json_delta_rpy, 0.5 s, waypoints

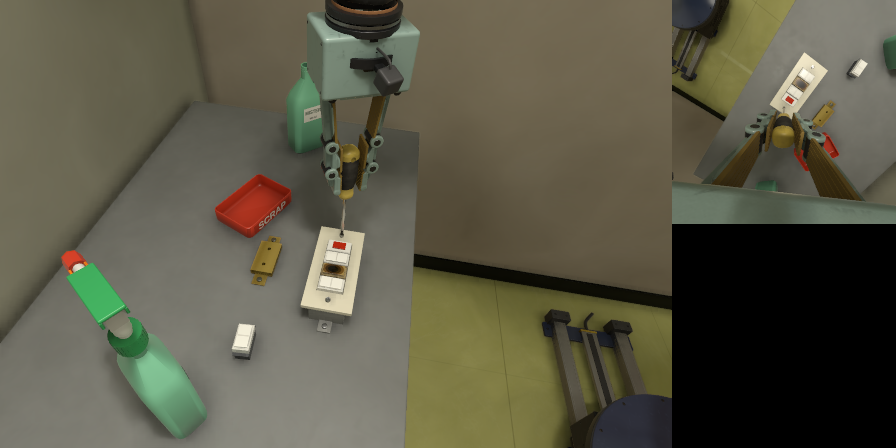R 945 -180 211, 0 0 -100, 89 45 -1, 31. Base. Camera 903 312 631, 8 -67 -74, -98 -17 5

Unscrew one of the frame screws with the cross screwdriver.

{"arm": {"position": {"x": -2.6, "y": -2.4, "z": -1.9}, "rotation": {"roll": -0.1, "pitch": 0.0, "yaw": 47.3}, "grip": 0.00}}
